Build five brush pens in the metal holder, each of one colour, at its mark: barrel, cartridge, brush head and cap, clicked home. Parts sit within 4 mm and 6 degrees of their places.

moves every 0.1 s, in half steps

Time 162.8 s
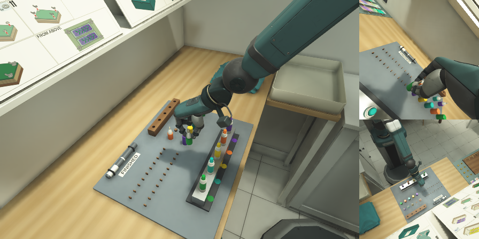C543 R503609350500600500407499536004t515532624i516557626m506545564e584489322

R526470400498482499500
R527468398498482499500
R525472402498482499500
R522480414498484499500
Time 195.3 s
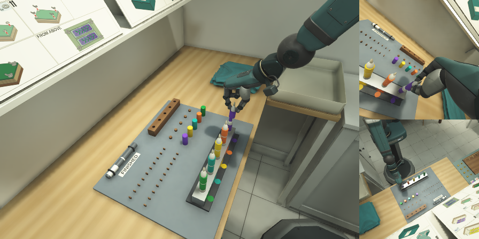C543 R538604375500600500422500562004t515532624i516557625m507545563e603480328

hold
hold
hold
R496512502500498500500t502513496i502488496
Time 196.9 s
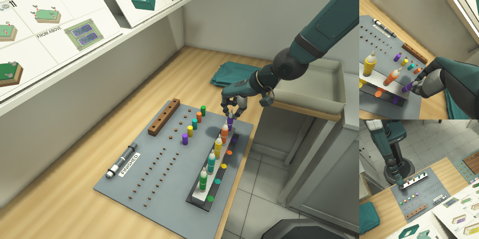C543 R537612375499600501421499562003t516532624i517557625m507545562e598484332

R501512498t501506498i501494498
R501506498t500501500i500500501
R500496500t500498500i500502500
R502482501t500496500i499504500
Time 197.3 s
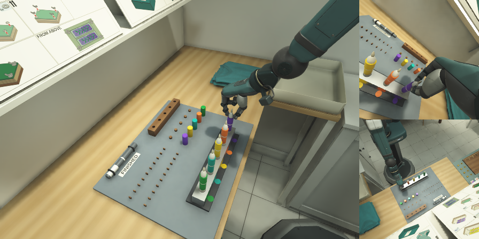C543 R537611375500600501421500561006t515530624i516558626m507545562e598483331

R507460507500502500500t500490500i499513499m500500502
R513448518500504500500t500490500i499514500m500499507
R505480541500506500500t500495500i500509500m500499505
R489524566501508498500i500503500m500500506
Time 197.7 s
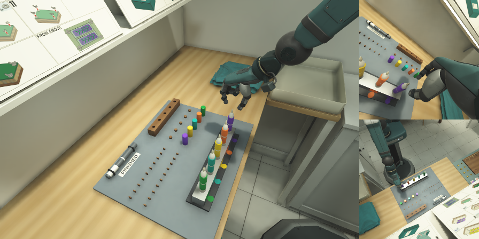C543 R538605381500600501423499564021t515522624i516571625m507544568e603480330

R467546578497508498500m500500506
R451542578497508498500
R444540576497506501500
R444544573499504502500
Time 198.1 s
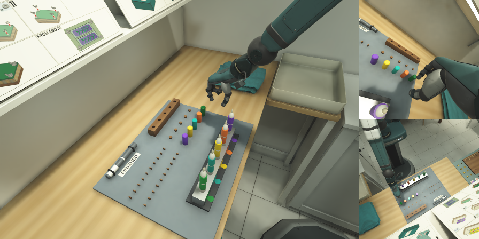C543 R528614397501600498427502568020t515522624i516571625m507544573e593492341

R448548567502504501500m500500501
R456548557503502502500
R469540544
R479528529503500502500
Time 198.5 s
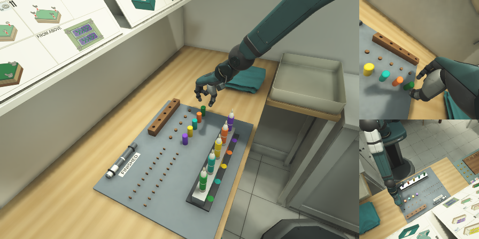C543 R519623408501600499428501569020t515522624i516571625m507544574e586504349

R490514515
hold
hold
hold
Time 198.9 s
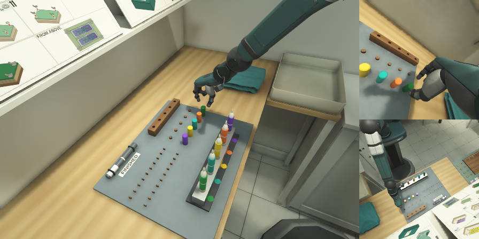C543 R519624409500600500428500569020t515522624i516571625m507544574e585507350

R500520500
R500540500
R500546500
R500538500
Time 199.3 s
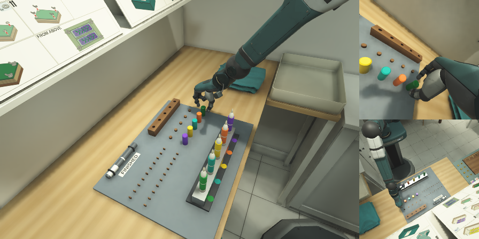C543 R519632409500600500428500569020t515522624i516571625m507544574e583511352

R501522498
hold
hold
hold
Rt500504500i500496500
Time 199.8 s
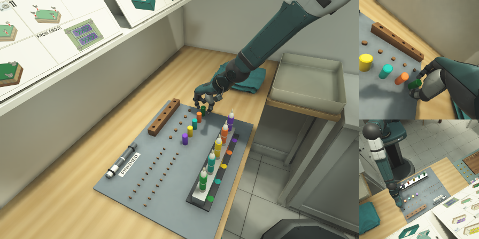C543 R519634408500600500428500569020t515522624i516571625m507544574e582512353

hold
Rt500504500i500496500
Rt500503500i500496500
Rt500503500i500496500
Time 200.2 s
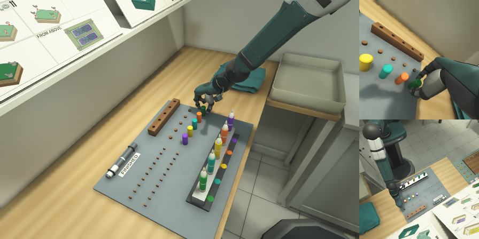C543 R519634408500600500428500569013t516527624i516566625m507544574e582512353

Rt500503500i500496500
Rt500503500i500495500
Rt500504500i500495500
Rt499504500i500495500
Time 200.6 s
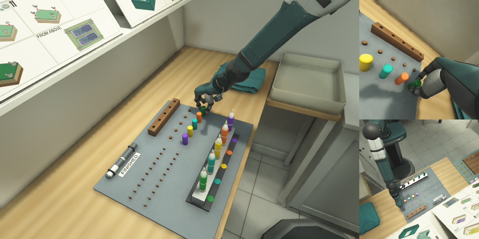C543 R519634408500600500428500569008t516530624i516562626m507544574e582512353

Rt500501499i500498499
Rt500506498i501494497m500500498
Rt501510497i502490496m500500497
R500486500t501511497i502490497
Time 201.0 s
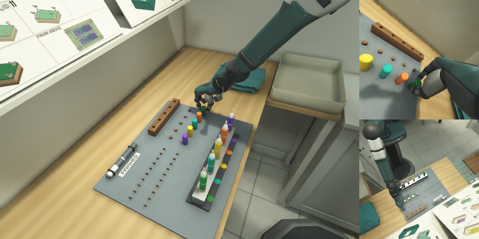C543 R519633408500600500428500569007t515530624i516560625m507544572e582512353

R500460500m500500497
R499440483502498501500m500500497
R496430455502494501500i501490497m500500497
R492434426500490500500m500500497
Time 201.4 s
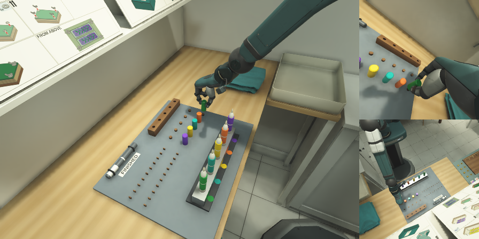C543 R518621402499600501426499567006t515531624i516560625m507544569e585504348

R490444408498486499500
R489456398498484499500m500500497
R490458394500482500500
R488458393500482500500m500500497
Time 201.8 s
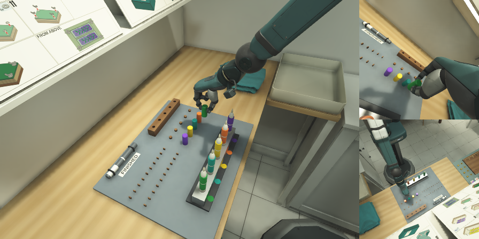C543 R517611382499600501418499557006t515531624i516560625m507544566e588492336

R486458392498480499500
R486458392498480499500
R487458390498480499500m500501498
R489458391498480499500
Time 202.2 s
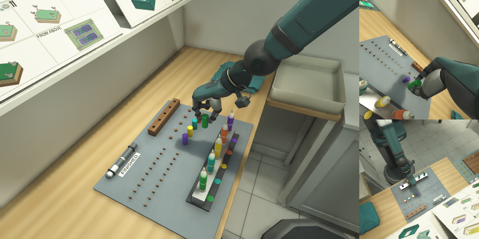C543 R515602359500600501411499545007t515531624i516560625m507545563e593484325

R486458392498478499500
R486458392498478499500
R487458390498478499500
R489460391500478500500
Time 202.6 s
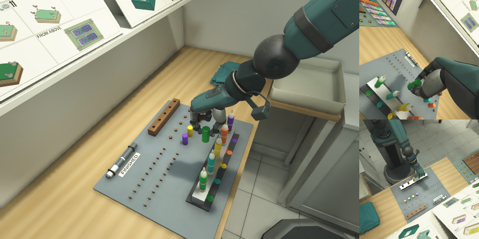C543 R512593338500600501405500530007t515531624i516560625m507545562e599478314

R488462393500478500500
R489478410500482500500
R491506435498486499500
R495526463
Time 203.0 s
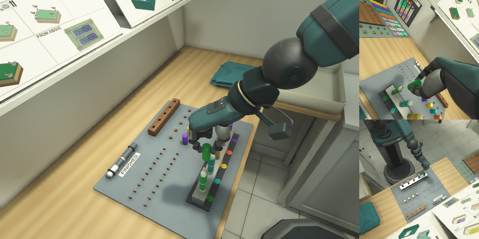C543 R511591322500600501402500518007t515531624i516560625m507545562e602476308

R496532483
R500524493
R499510497
hold
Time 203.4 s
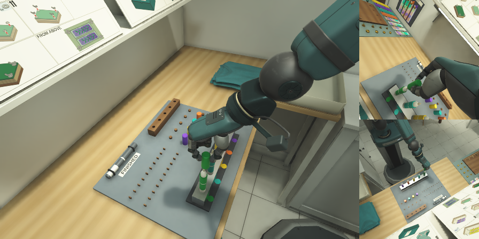C543 R511595321500600500402500518007t515531624i516560625m507545562e598478308

hold
R498514499501500503500
R497530498
R498538499
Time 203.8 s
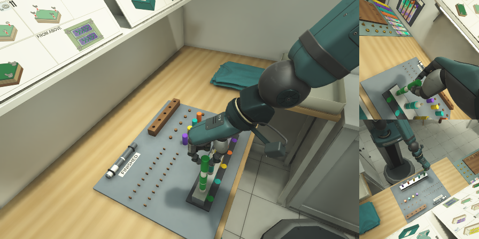C543 R510599320499600500402499518007t515531624i516560625m507545562e596479309

R497538501t502510497
R500532500
R500522500
R500510500
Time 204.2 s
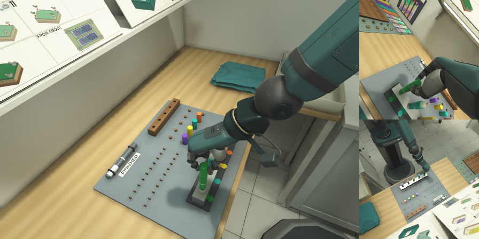C543 R510605320499600500402499518007t516531624i516560625m507545562e591482309

hold
hold
Rt501507498i501493498
R500498500t500503499i500498499
Rt500499500i500501500
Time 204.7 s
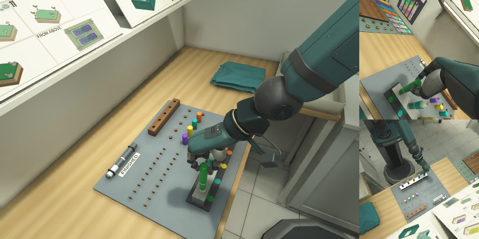C543 R510605320499600500402499518008t516530624i516561625m507545562e591482309

R500494500t500497500i500503500
R500484500t500496500i500503500
R502474501
R506466499t500499500i500503500m500499503
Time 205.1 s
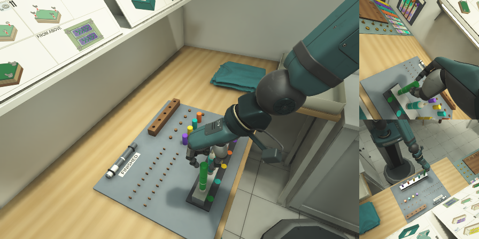C543 R510601320499600500402499518013t516527624i516564625m507545562e593480309

R513468499t499500500i499503500m500499506
R523480498
R529496495
R521504497t499499501m500500502
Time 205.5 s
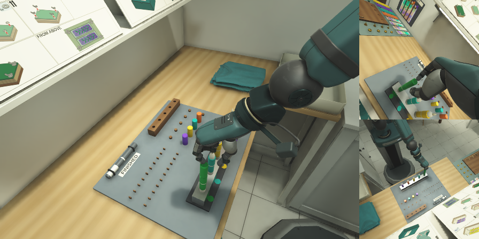C543 R515598320499600500402499518014t515527624i515567625m507544568e599477308

R508510498m499500502
R500514500
R500518500m500500502
R502522501500500500500m500500502
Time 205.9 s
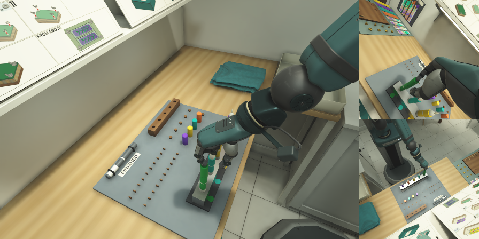C543 R515600320498600500402498518014t515526625i515566625m506543570e598478308

R502526501i500501501m500500502
R504526500m500500502
R504524500i500504502m500500502
R504510500m500500502
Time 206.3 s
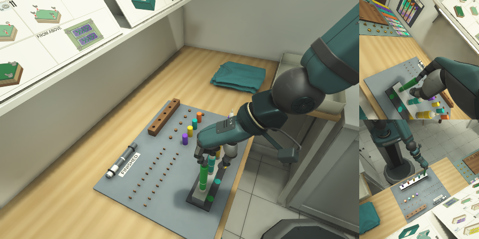C543 R515600319496600501402496518013t515526625i516565625m506543572e597478308

R504498500i499506502m500500502
R503488502
R502482501
R502486501i500499500
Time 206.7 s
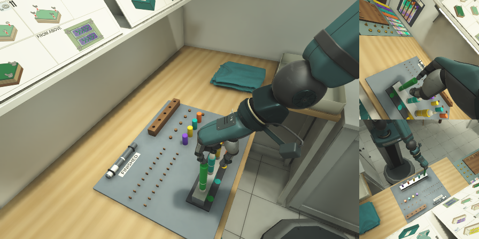C543 R515597319498600500402498518016t515526625i515570626m506543574e600477308

Ri500498499
hold
hold
R494498527500506500500t500497500i500503500
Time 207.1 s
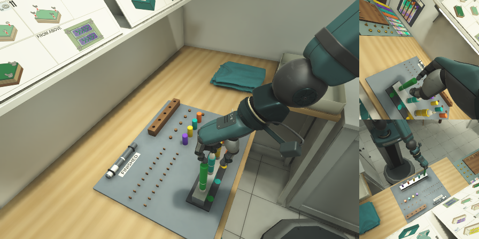C543 R515597320499600500402499518015t515526625i515568625m506543574e600477308

R489500557498514499500
R484506585498520496500
R487514598498522496500
R490524605500522500500
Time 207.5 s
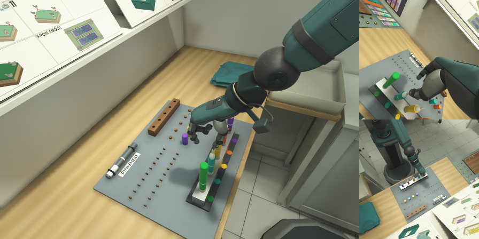C543 R512599337501600499405501532019t515523625i515571626m506543574e596479313

R494532606502520501500
R494536606502518501500
R495540604503516502500
R498544600503516502500
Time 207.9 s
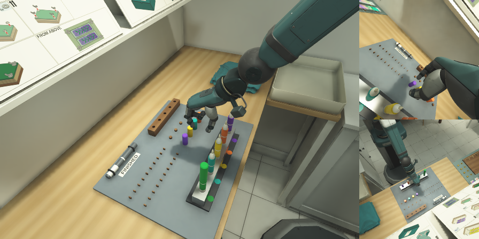C543 R511607358500600500410500544019t515523625i515571626m506543574e590485323

R499546602503516502500
R499548599502514501500
R498550596502514501500
R497550590500514500500
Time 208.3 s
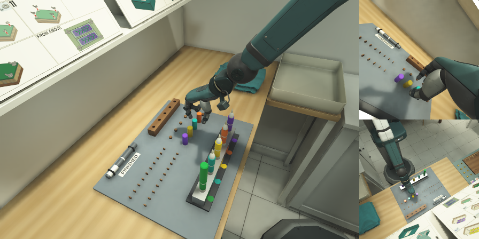C543 R510617378500600501416499554019t515523625i515571626m506543574e584495334

R496548581500512500500
R499538561500510500500
R500526540
R502512520
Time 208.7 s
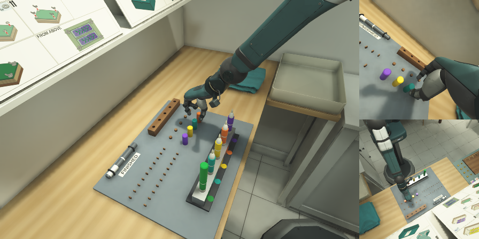C543 R509624389500600500419500559019t515523625i515571626m506543574e580504342

R502504508
hold
hold
R500520500500502500500
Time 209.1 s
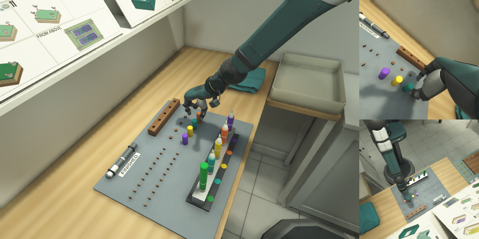C543 R509625390500600501419499559019t515523625i515571626m506543574e580504342

R500540500
R502544501
R502536501500500500500
R501522498
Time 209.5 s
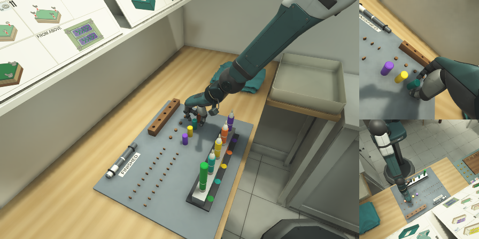C543 R509633390500600500419500559019t515523625i515571626m506543574e577509345

hold
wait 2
Rt500507500i500494500
hold
Rt500507500i500494500
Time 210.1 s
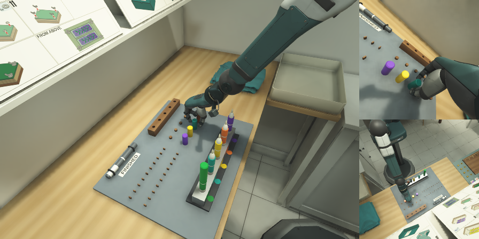C543 R509634390500600500419500559013t515527625i515567626m506543574e577510345

Rt500506500i500494500
Rt500505500i500494500
Rt500505500i500494500
Rt501504499i501496499
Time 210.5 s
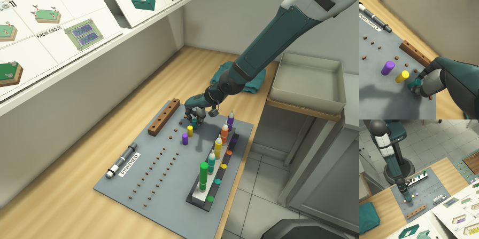C543 R509633390500600500419500559007t515531625i515563626m506543574e577510345

Rt501508497i501492497m500500498
Rt501513495i502488495m500500497
Rt501513496i502488496m500500497
R501486498i502488496m500500497
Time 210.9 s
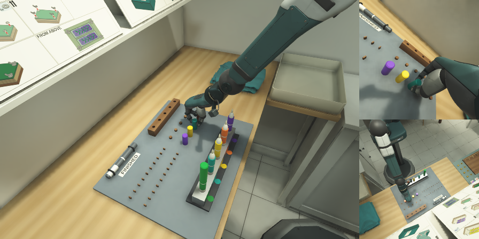C543 R509634390500600500419500559005t515532624i515561625m507543572e577510345

R502462497m500500497
R504442479500498500500m500500497
R507436448500494500500m500500497
R511436424500490500500
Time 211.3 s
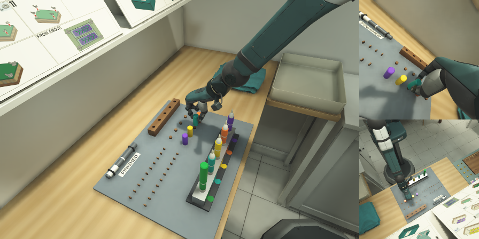C543 R510623385499600500418499558005t515532624i516561625m507544568e581502340

R512438410500486500500m500500497
R511440408498486499500
R511442408498486499500t502513496m500500497
R513444406498484499500
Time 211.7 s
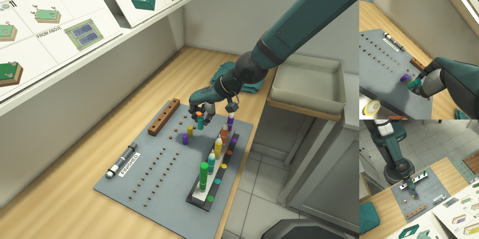C543 R513611367499600500413499549005t515532624i516561625m507544565e588489329

R511442405498484499500
R511442405498482499500m500501498
R511442405500482500500
R510448409498482499500
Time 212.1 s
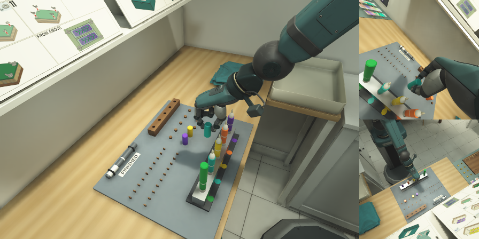C543 R516598347499600501408499538006t515532624i516561625m507545563e598479317

R508456417498484499500
R505476437498488499500
R502504463
R500518486
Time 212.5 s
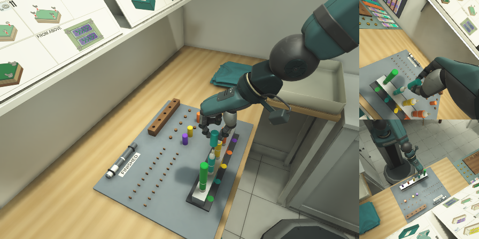C543 R518593335500600500405500530006t515532624i515561625m507545562e603476312

R499512494500498500500
hold
hold
hold
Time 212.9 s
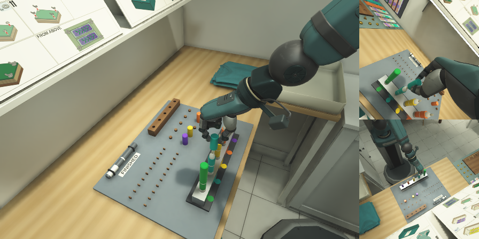C543 R518595334500600500404500529006t515532624i515561625m507545562e602476312

hold
R500516500
R500532500499500502500
R500540500
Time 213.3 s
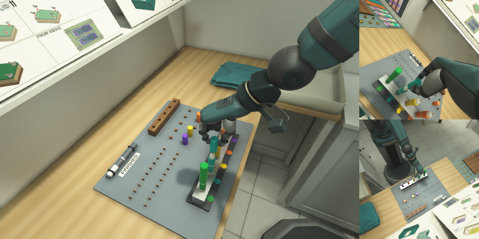C543 R518598334499600500404499530006t515532624i515561625m507545562e600477313

R500538500
R502532501
R500522500
R500512500
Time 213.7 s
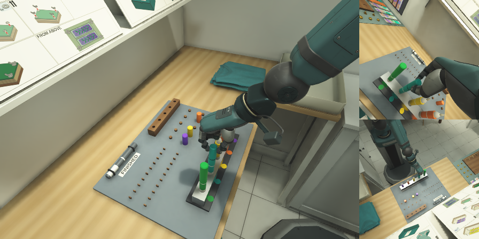C543 R518605334499600500405499530006t515532624i515561625m507545562e595480314

hold
R502500501500500500500
hold
Rt501509498i501491498
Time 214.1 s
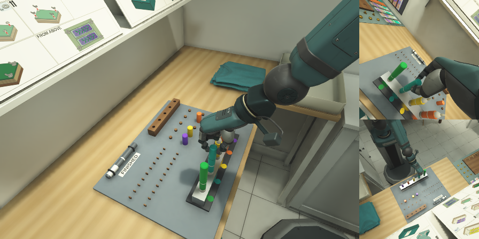C543 R518605334499600500405499530006t515532624i515562625m507545562e595480314

Rt500503499i500497499
R500498500t500499500i500501500
Rt500497500i500503500
R500494500t500495500i500505500
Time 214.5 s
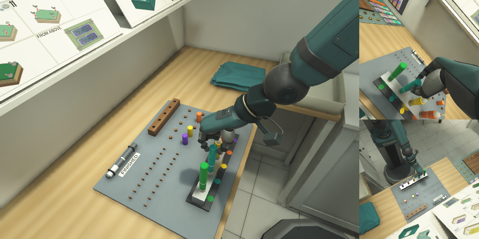C543 R518605334499600500405499530009t515530624i515564626m507545562e595480314

R500484500t500494500i500505500m500499505
R500474500t500496500i500503500m500499506
R504468498t500499500m500500506
R511468498m500500503
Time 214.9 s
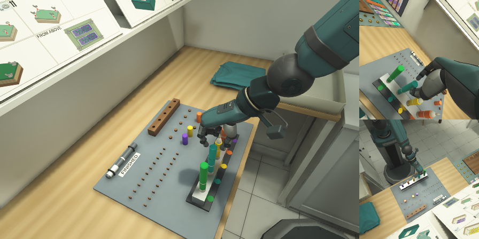C543 R518599334499600500405499530015t515526624i515568626m507544568e598478313

R520480494m500500502
R527494491m499500502
R519504493
R508510498500500500500m500500502
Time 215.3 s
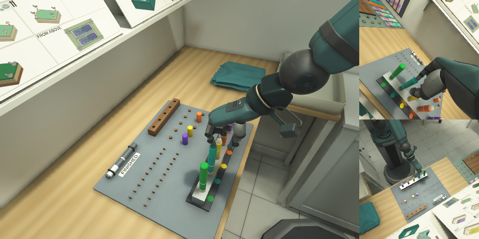C543 R522598332499600500405499530015t515526624i515568626m506544570e603476312

R500514500m500500502
R500518500m500500502
R502522501m500500502
R502526501m500500502
